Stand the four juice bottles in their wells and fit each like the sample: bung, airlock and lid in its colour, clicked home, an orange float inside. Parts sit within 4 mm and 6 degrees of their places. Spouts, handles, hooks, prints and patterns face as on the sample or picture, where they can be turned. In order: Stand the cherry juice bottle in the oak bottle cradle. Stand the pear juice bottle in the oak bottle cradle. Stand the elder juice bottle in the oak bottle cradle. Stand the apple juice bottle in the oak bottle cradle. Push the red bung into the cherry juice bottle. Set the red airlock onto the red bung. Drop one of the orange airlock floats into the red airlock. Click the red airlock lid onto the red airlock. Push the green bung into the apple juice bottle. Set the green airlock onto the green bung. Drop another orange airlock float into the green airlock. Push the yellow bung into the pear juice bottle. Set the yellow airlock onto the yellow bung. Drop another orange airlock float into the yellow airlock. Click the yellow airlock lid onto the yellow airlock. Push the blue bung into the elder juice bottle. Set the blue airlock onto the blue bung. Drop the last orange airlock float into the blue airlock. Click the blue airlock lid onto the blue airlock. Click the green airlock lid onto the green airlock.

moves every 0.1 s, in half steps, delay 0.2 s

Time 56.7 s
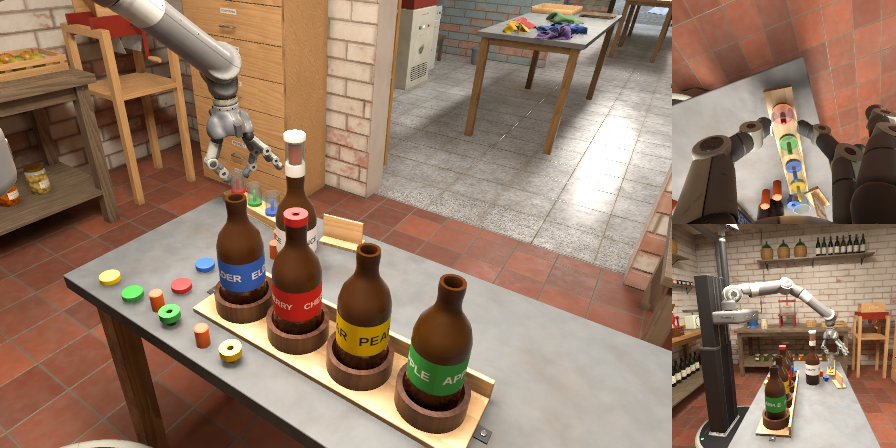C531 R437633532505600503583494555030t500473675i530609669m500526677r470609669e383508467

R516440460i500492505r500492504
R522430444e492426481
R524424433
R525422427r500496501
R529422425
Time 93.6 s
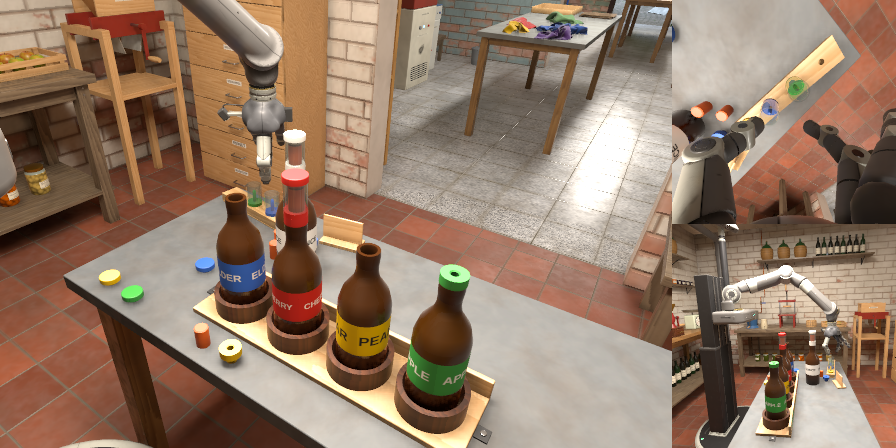C531 R458622515500600505495495600053t500461675i530625657m500537678r470625657e402491459

R479516512
R492508506
R496502501
hold
R500500500
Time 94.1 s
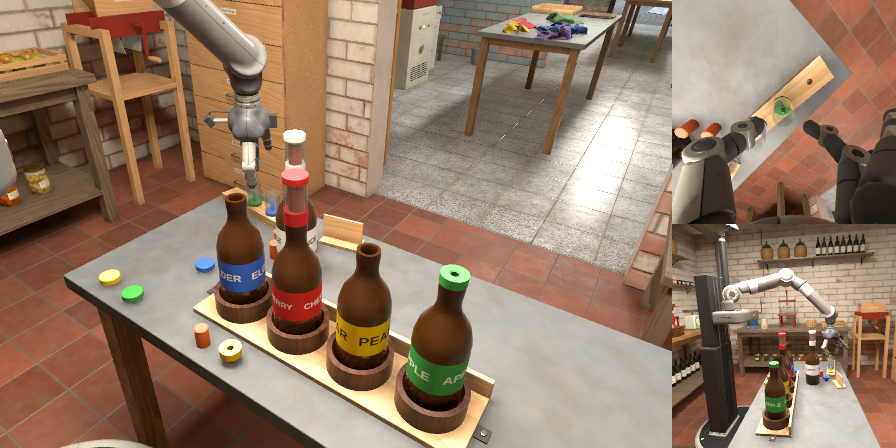C531 R451627519500600506495494600053t500461675i530625657m500537678r470625657e397495462

hold
hold
R502512499
R500524500t500504500m500496500
R500534500t500511500m500488500e500528507
R501536502t500511500m500488500
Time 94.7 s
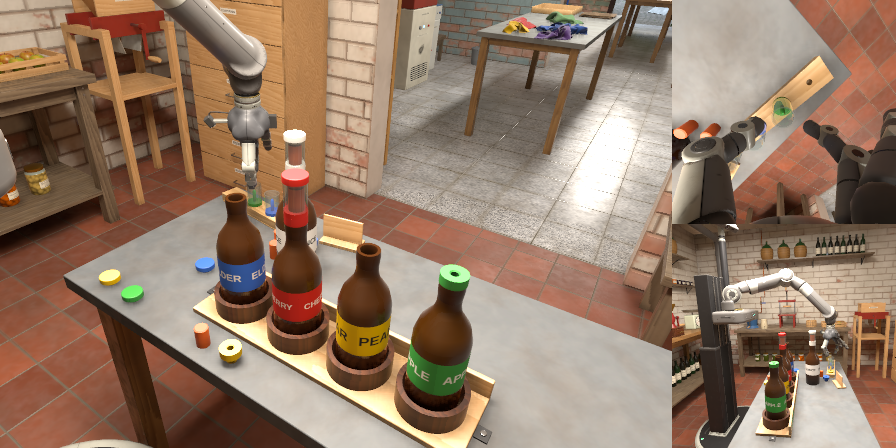C531 R450628519500600506495494600053t500461675i530625657m500537678r470625657e397496462

R500532500t500511500m500490500
R500520500t500507498i500498502m500488496r500498502
Rt500518494i500493506m500471488r500493506
Rt500529487i500493506m500455476
R500506500t500531486i500492506m500453474r500492506
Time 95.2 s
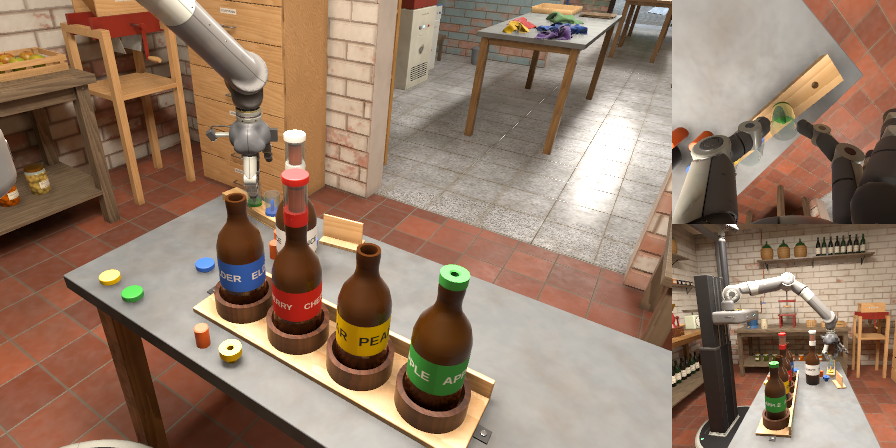C531 R451636520500600506495494600034t500470676i530625657m500527678r470625657e398502463

R499502498t500532486i500492506m500453474r500492506
R499490498t500531487i500492506r500492506
R498474501i500492505r500492505
R500458500t500526490i500492505m500458480r500492505
R503448498t500521493i500492505m500466486r500492505
